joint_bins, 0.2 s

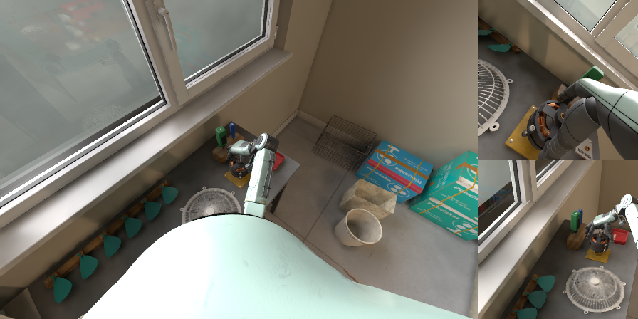R joints 21 18 86 32 -86 -60, 626 -80 121, 0 0 -100, 74 67 0, 114, tips 19 -10 148, 31 122 150, 8 123 150, -13 49 80. Torso joints 766. Base. Head -8 56. Camera 101 -10 935, 56 -7 -83, -13 -99 0

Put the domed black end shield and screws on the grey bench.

128 128 127 128 129 127 252 128 128 128 128 128 128 128 128 128 128 128 128 128 128 128 128 128 128
